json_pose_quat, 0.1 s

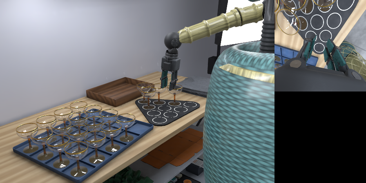R 632 -322 170, 11 1 -99, -98 -15 -11, 36. Camera -215 770 631, 66 -67 -34, -72 -69 -3
{"arm": {"position": [0.632, -0.322, 0.170], "rotation": [0.040, -0.758, 0.650, -0.039], "gripper": 0.036}}

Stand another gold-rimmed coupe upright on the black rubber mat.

{"arm": {"position": [0.624, -0.270, 0.171], "rotation": [0.042, -0.758, 0.650, -0.036]}}
